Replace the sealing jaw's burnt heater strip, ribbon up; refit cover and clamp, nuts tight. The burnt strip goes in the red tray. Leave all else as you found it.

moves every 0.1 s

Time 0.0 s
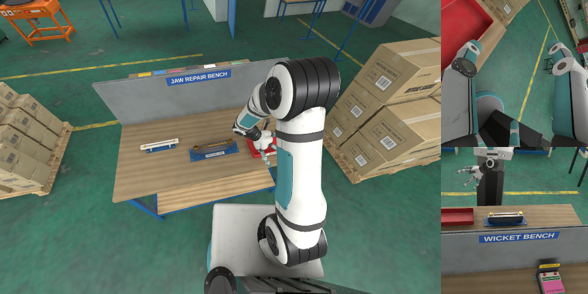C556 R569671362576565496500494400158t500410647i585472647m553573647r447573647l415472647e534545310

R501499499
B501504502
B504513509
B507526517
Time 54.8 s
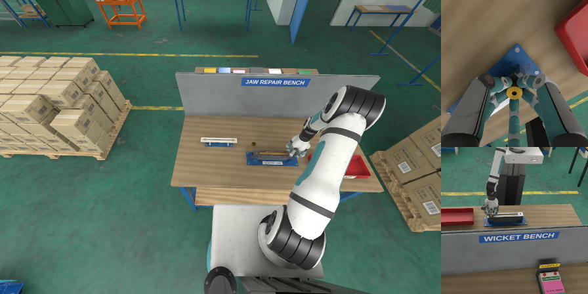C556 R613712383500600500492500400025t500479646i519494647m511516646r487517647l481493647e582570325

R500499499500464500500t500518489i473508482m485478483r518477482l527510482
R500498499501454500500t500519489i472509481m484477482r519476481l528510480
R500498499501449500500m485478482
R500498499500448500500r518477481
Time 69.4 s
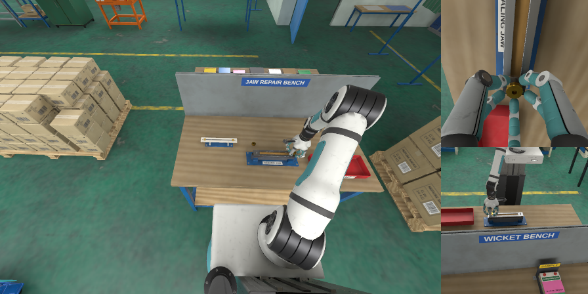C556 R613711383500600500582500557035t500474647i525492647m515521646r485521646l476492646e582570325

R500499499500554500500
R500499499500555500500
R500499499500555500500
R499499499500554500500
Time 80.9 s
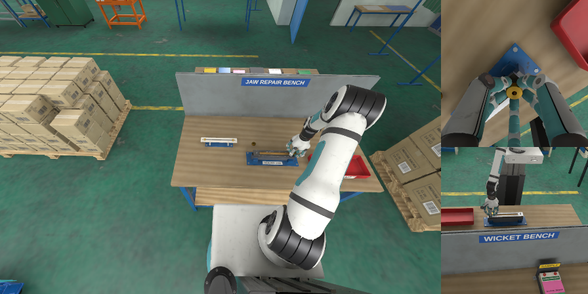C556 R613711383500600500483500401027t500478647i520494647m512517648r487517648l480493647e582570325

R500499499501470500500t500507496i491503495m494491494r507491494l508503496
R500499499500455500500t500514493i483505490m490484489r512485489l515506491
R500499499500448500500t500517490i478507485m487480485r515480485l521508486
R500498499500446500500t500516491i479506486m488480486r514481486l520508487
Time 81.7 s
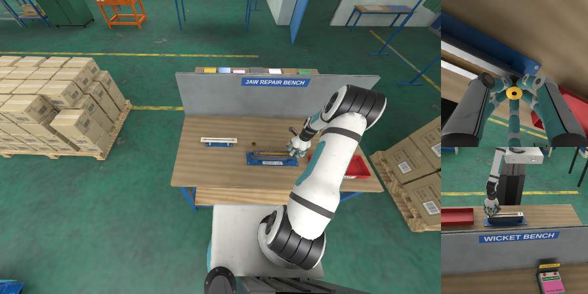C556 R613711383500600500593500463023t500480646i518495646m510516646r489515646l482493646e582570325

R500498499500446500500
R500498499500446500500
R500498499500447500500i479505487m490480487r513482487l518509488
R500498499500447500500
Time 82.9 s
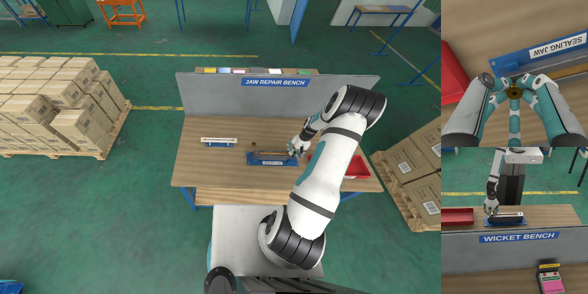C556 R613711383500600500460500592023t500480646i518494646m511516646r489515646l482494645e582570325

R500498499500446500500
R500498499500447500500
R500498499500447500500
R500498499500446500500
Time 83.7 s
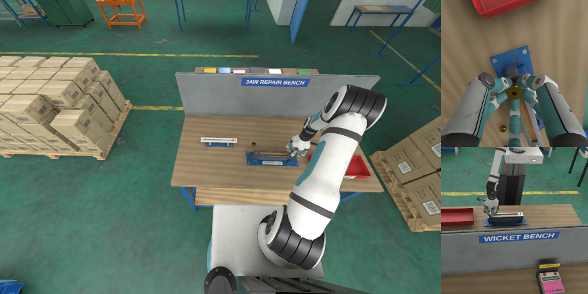C556 R613711383500600500408500460023t500480646i518494646m511516646r489516646l482494645e582570325

R500498499501456500500
R500498499501476500500
hold
hold
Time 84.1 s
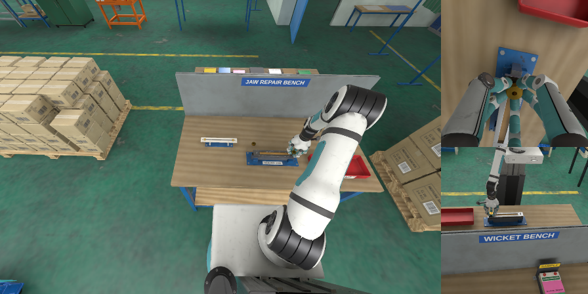C556 R613711383500600500432500427023t500480646i518494646m511516646r489516646l482494645e582570325

R500498499500501500500t500513493i483505490m491483489r509484490l515507491
R500498499500502500500t500505498i493502497m497493497r503494497l506503497
R500498499500504500500t500499500i501500500m500501500r499500500l499500500
R500498499500508500500
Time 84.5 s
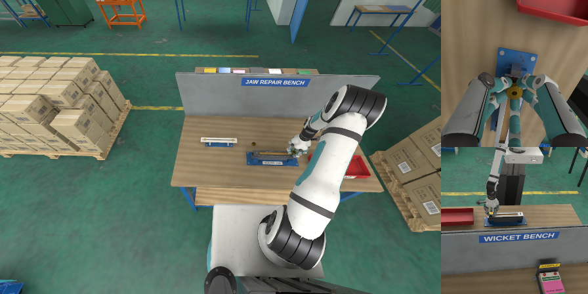C556 R613711383500600500430500429025t500479646i519493646m512517647r489517647l481494646e582570325

R500499499500524500500m500500499r500500499
R500499499500542500500t500499499i500500499m500500499r500500499l500500499
R500499499500551500500t500497499i502499499m501502499r498501499l498499499
R500499499500552500500i503499500m502503500r498501500l497498500
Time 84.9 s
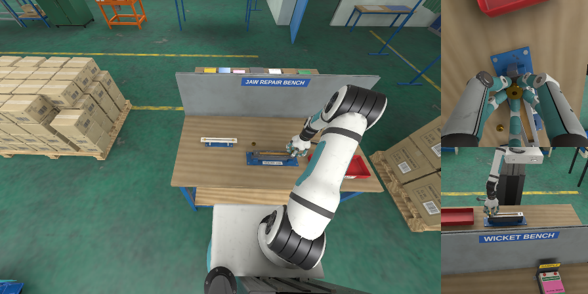C556 R613710383500600500404500473029t500477646i521492646m513518646r488519646l479494646e582570325

R500499499500552500500t500499500i503500500m502503500r498501500l497498500
R499499499500552500500i502500500m501501500r499501500l499499500
R499499499500553500500t500500501i502500500m501501500r498502500l499500500
R499499499500553500500t500499501l499500501
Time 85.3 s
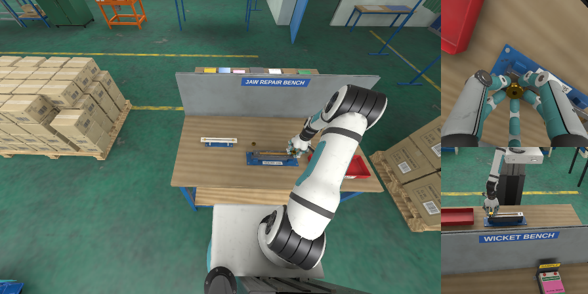C556 R613710383500600500412500548033t500476646i523492646m515520646r486520646l477492646e582570325

R500499499500552500500
R500499499499552500500t500499500
R500499499499553500500
R499500499500553500500t500499500
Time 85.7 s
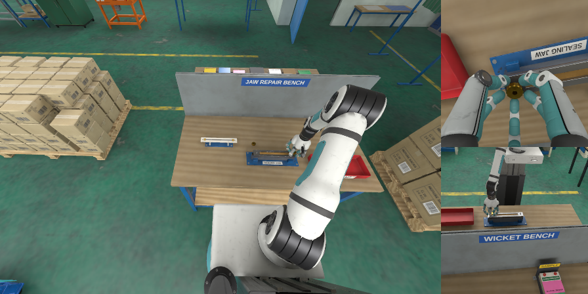C556 R613710383500600500470500596035t500475646i524492646m515521646r485521646l476492646e582570325

R500499499501552500500
R500499499500552500500
R500499499500553500500
R499499499500553500500
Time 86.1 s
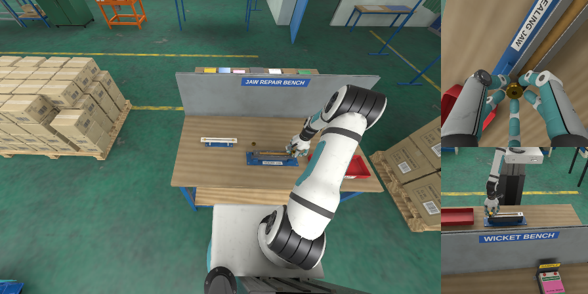C556 R613711383500600500545500589036t500474646i524492646m515521646r485521646l476492647e582570325

R500499499500552500500
R500499499500552500500
R500499499500552500500
R499499499500553500500
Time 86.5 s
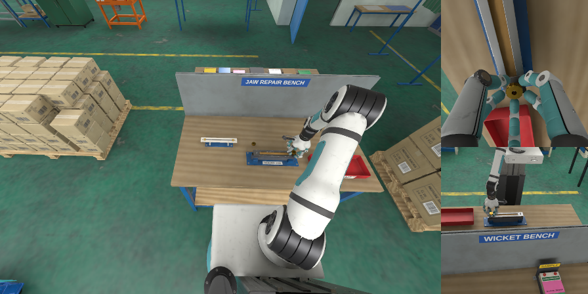C556 R613711383500600500594500533036t500474646i524492646m515521646r485521646l476492647e582570325

R500499499500549500500
R500499499500531500500
hold
R499499499501502500500
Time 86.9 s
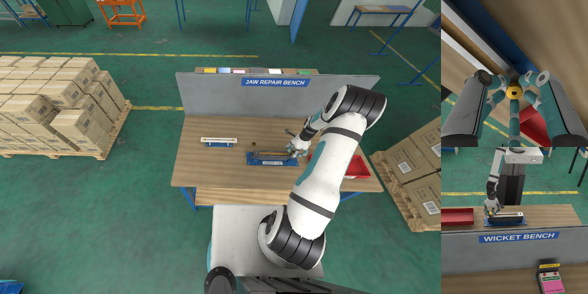C556 R613711383500600500599500486036t500474646i524492646m515521646r485521646l476492647e582570325

hold
hold
R500499499500499500500t500501500i499500500m499499500r501499500l501500500
R500499499500498500500t500504500i496501500m497497500r503496500l505501500
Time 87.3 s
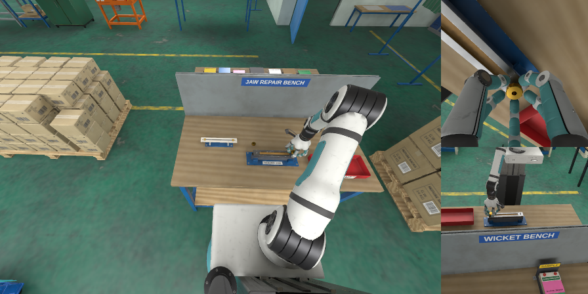C556 R613710383500600500599500486035t500474646i524492646m515521646r485521646l476492647e582570325

R500499499500497500500
R500499498500496500500t500504500i496501500m497496500r503496500l505502500
R500499499500492500500t500504500i496502500m498496500r503496500l505502500
R500499499500485500500t500499500i496502500m499498500l500501500
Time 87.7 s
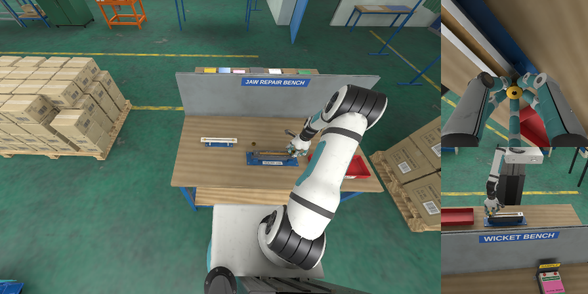C556 R613710383500600500600500493027t500478647i520493646m512518647r488517647l480493647e582570325

R500499499500469500500t500503498i497501498m498496497r503496497l505502497
R500500499500455500500t500509495i489503493m493489492r508490492l513505492
R500500499500448500500t500514493i482506488m488483488r512484488l520507488
R499498499500446500500t500515492i479506487m487482487r513483487l521508486
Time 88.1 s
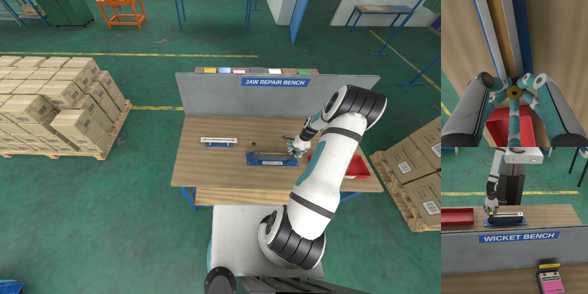C556 R613711383500600500587500549023t500480646i519494645m511517645r489515645l482493646e582570325

R499498499501445500500m488482488r512483488l520508487
R499498499501445500500m489481488
R500498499500446500500l520509488
R500498499500446499500
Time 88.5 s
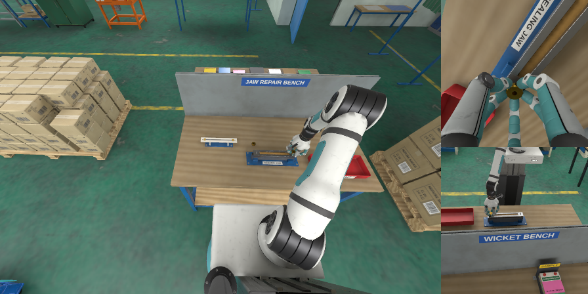C556 R613711383500600500525500597023t500480645i519495645m510517646r489515645l482493646e582570325

R499498499500446500500
R499498499500445500500
R500498499500445500500
R500498499501446500500
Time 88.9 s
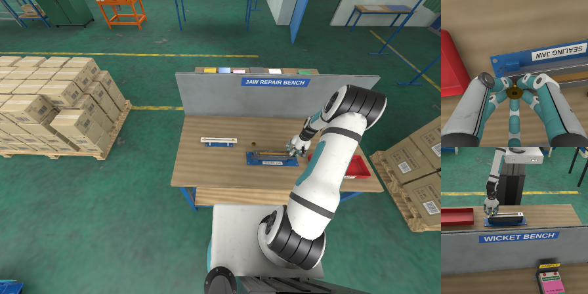C556 R613711383500600500448500586023t500480645i519495645m510517646r489515645l482493646e582570325

R500498499500446500500
R500498499500446500500
R500498499500446500500m490480487l519510487
R500498499501446500500
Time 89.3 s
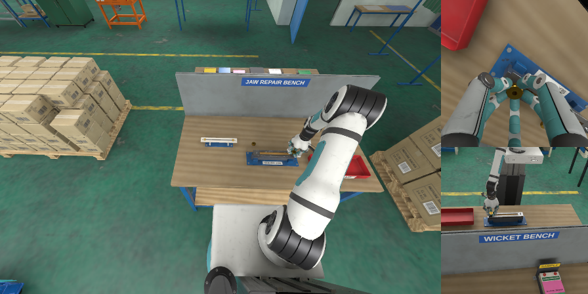C556 R613710383500600500403500523023t500480645i519494645m511517646r489515645l482494646e582570325

R500499499501445500500
R500499498500445500500
R500499498500446500500
R500498499500453500500
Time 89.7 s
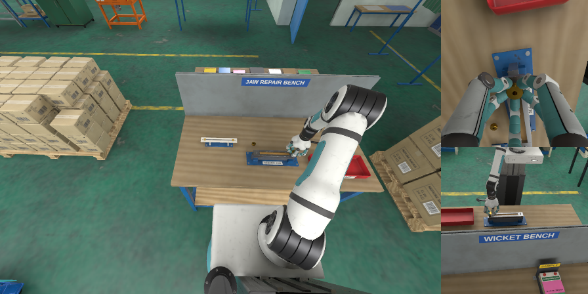C556 R613710383500600500415500447023t500480645i519494645m511516646r490515645l482494646e582570325

R500497499500472500500
R500496499
Ri481507489m490481488r510484490l519508489
R500498499t500509496i486505493m493486492r507488494l513506493
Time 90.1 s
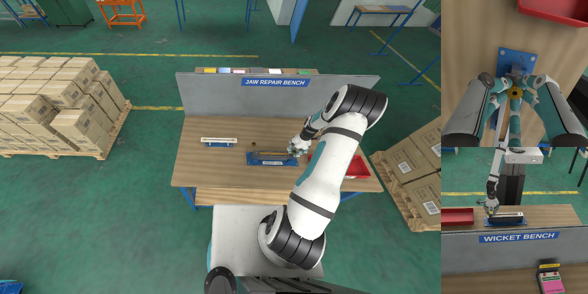C556 R613709383500600500431500427023t500480645i519494645m511516646r490515645l482494646e582569325

hold
Rr507488493
R500497499i488505493m494487493r506489493l512506493
R500491499t500508496i489505494m495488494r505491494l511506494
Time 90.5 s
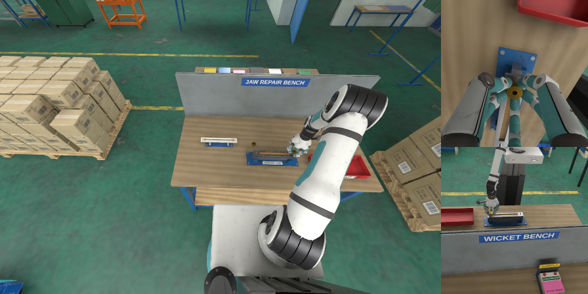C556 R613709383500600500431500428023t500480646i519494646m511516646r490515646l482494646e582569324

R500486500500502500500t500507496i490504494m495489494r504491495l510505494
R500486504500510500500i490504495m496490495r504492496l509505495
R499489510500520500500
R499494518500532500500t500508496i489505494m494488493r505491495l511505494
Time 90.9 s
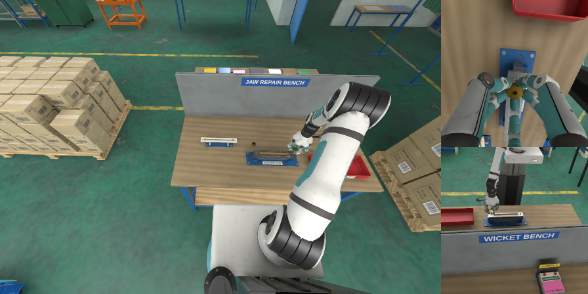C556 R613704385500600500421500439024t500480646i520494646m512517646r489516646l482494646e581567324

R500498523500542500500i488505493m493487492r505489494
R500499526500547499500t501509496i487505493r506489494l512506493
R500499527500549499500
R500498527500550500500m494487493
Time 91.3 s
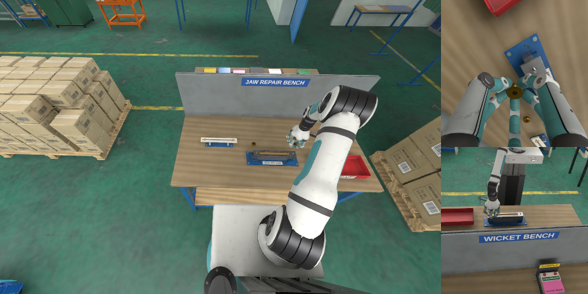C556 R613704396500600500400500500023t500480646i519494646m512517646r489515646l482494646e580573328

R500499527501550500500
R500500526501550500500
R500502524500551500500
R500509520500552500500
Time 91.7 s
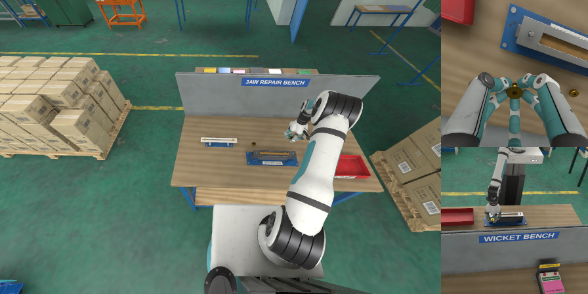C556 R613704407500600500426500567023t500480646i519494646m512517646r489515646l482494646e579581333

R500517515501552500500
R500526508501552500500
R500532503501551500500
R500532500500546500500
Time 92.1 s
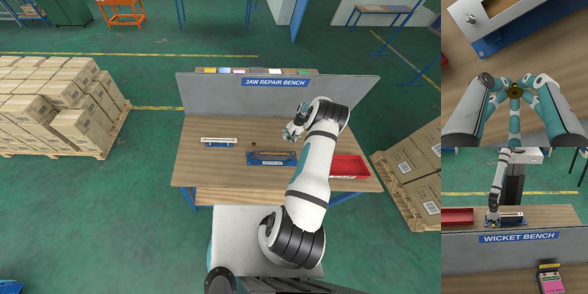C556 R613715412500600500493500600023t500480646i519494646m512517646r489515646l482494646e580592336

R500528499500539500500
R500521499501529500500t501509496i488505494r505490495
R500515499501520500500
R500512499500511500500
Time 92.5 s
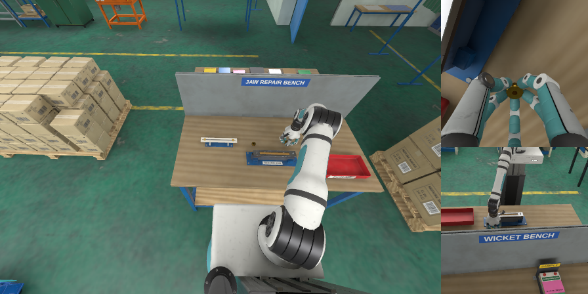C556 R613725412500600500537500593023t500480646i520494646m512517646r489516646l482494646e581599338

R499512499t501507496i490505494m495489494r504492495l509505495
R499511499t501506497i491504496m496491496r502493497l507504497
R500509499t501506497
R500506499t501506497m496490495l507504496
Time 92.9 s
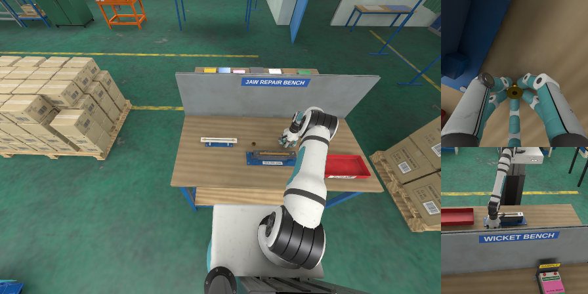C556 R613731412500600500540500592024t500480646i520495646m512517646r489516646l482494647e581604339

Rt501506497
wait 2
Rt500503498i495502497m497494497r502496498l504502498
Rt500501500i499500500m500499500r500499500l501500500
Rt500499500i501500500m500501500r500501500l499500500
Rm501501500r499501500
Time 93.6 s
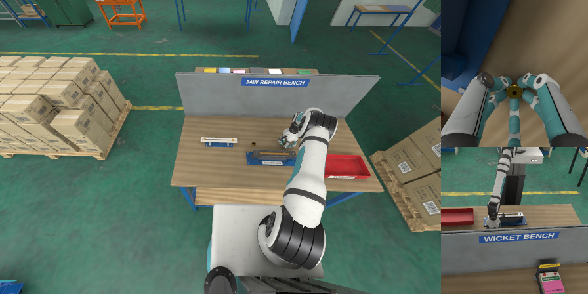C556 R613731412500600500540500592027t500478646i521494647m512518647r488517647l480493647e581604339

Rt500499500i501500500l499500500
Ri501500500m501501500r499501500l499500500
Rt500496500i504499500m503503500r497503500l496499500
Rt500494500i506498500m504505500r496506500l493498500
hold
Ri503498500
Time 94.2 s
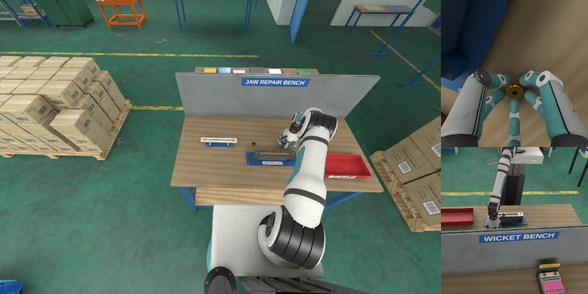C556 R613731412500600500540500592038t500473646i526493647m516523646r484522647l475491647e581604339

Rl498500500
Rm501500500r499501500
R500497499
R500492499
R500486499
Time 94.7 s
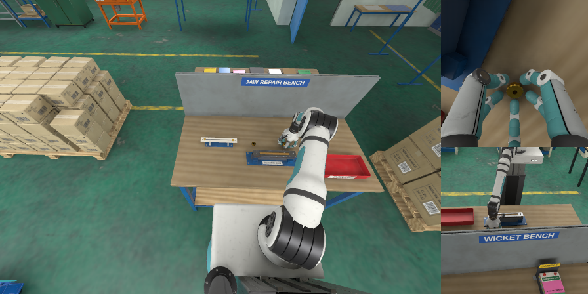C556 R613730412500600500540500592041t500472646i527491646m517523647r483523647l473491647e581603339

R500480499
R499478498
R500480499
R500486499
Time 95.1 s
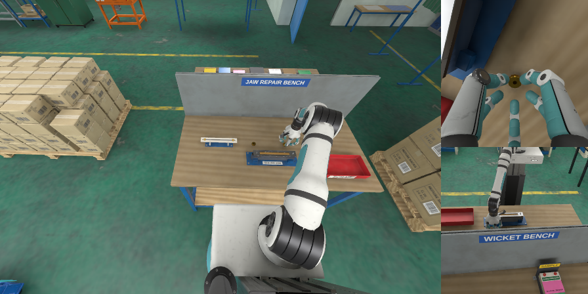C556 R613722412500600500540500592041t500472646i527491646m517523647r483523647l473491647e581597338

R500493499
hold
hold
Rt500497501i504499501m501502501r499502501l496499501
Rt500484505i518494506m509513504r491512504l482494505
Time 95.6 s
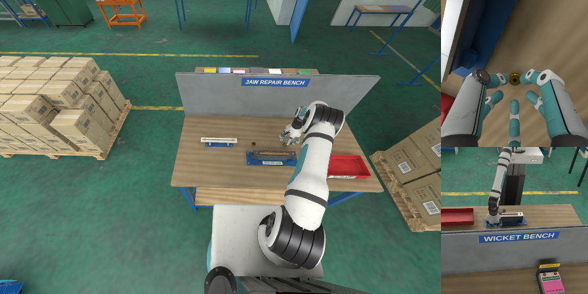C556 R613720412500600500540500592042t500471646i528491647m517523647r483524647l472491647e581596337

Rt500466505i552483502m522530505r478530505l445482501
Rt500451501i571477489m529540501r471540501l426476487
Rt500455496i559481483m527537496r473537496l437480479
hold
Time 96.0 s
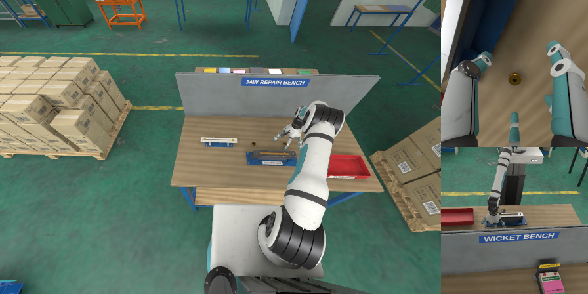C556 R613720412500600500540500592137t500422650i593470644m545561651r456561651l402468642e581596337

Rt500487496i515495490l486495489
Ri511496491m503504498r497504498l492497493
Rt500499499i508497493
R499496499t500509500m499498500r501498500l496499496
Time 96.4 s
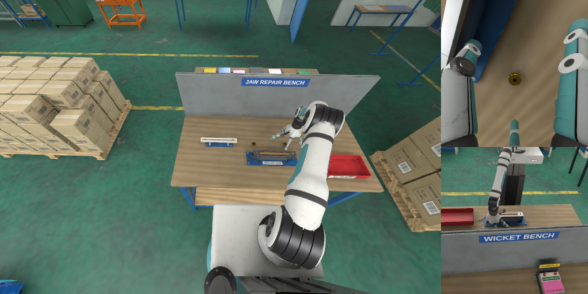C556 R613720412500600500540500592158t500410646i611464631m552572647r448572647l389464631e581596337

R499489499t500512500m497495500r503495500
R499479498t500512500m495493500r505493500
R498470497t500509500m494492500r506492500
R492464492500497500500t500506500m494492499r506492499
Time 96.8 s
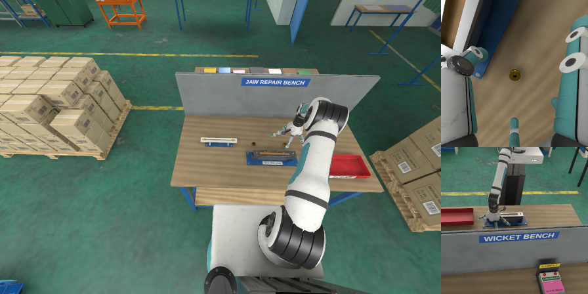C556 R612713412500600500540500592141t500424647i612463630m547565647r453565647l390465632e580590336

R483462483500493500500t500504500m494492500r506492500
R474465474500490500500t500504500m494492500r506492500
R467473468499488500500t500505500m494491500r506491500
R463482465499486500500t500506500m493491500r507491500
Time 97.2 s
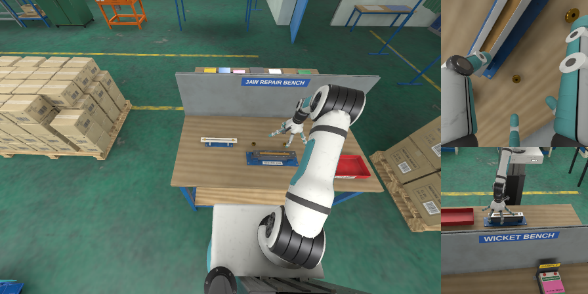C556 R603699402500600500527500596120t500430647i612463630m540555647r460554647l391465632e574571329

R463489465499485500500t500507500m493491500r506491500
R465493467500486500500t500507500m493491500r506491500
R471496471500489500500t500507500m493491500r507491500
R478498477499492501500t500508500m493491500r507491500
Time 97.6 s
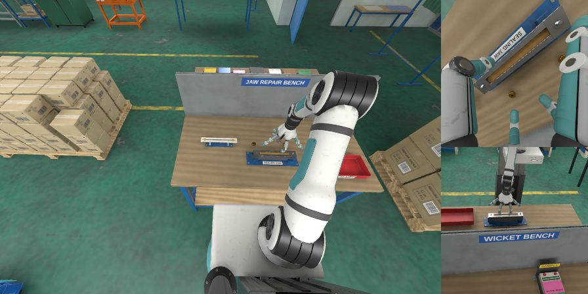C556 R588696389501600501508499600097t500439647i612463630m532544647r468544647l391465632e567558322

R486499485499494501500t500508500m493491498r507491498
R492499491t500509500m493490494r507490494
R497499496500499500500t500509500m496495497
Rt500510499m498497497r502497497
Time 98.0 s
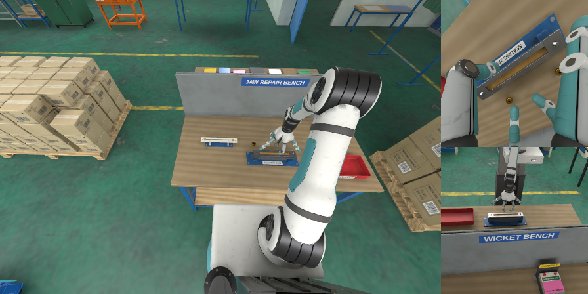C556 R584696384500600500502500600071t500449647i612463630m524533643r476532642l391465632e565556320

Rt500511495m499498496r501498497
Rt500507496m500499500r500500499
Rt500504500i500501500m497495497r503496497l498499498
R500500499t500501499i501500499m499499499r501500499l497499497
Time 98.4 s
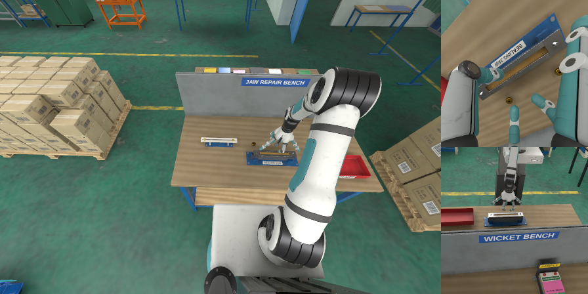C556 R584696384500600500502500600062t500459643i612464630m523531641r478530640l391465632e565556320

R500506499t500503497m500501500
R500514499t500507497i501499499m498498500r502497499l498499498
R500524499t500499500i502499498m501501499r499500500l496499496
R500531498t500500499m501500500r500499500
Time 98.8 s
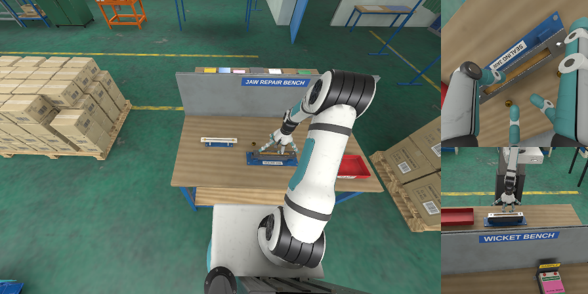C556 R584702385500600500502500600055t500464641i611464631m521529640r479529639l391465633e566559324

R500532498t500499498m501501499r499502500
R500527498l498499498
R500521499
R500517499
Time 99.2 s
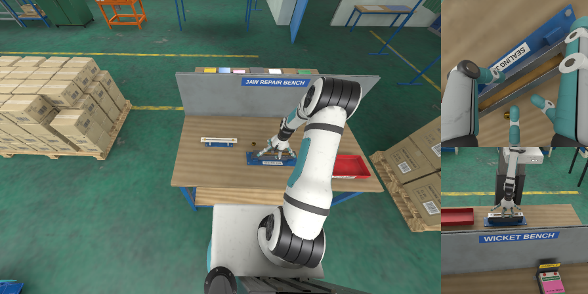C556 R584714384500600500502500600058t500463639i611464631m522530639r478530639l391465633e567567329

R500514499l496499496
R500511499
R500506499
hold
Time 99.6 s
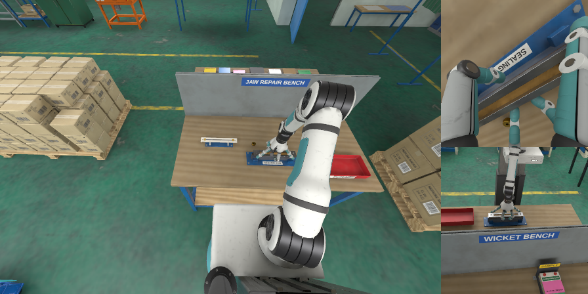C556 R584719384500600500502500600058t500463639i611464631m522530639r478530639l390465632e568570331

hold
Rt500501498m499499498r501499498l497499497
Rt500505494m497496494r503496494
Rt500505494r503496494
Rm497496496r503496496
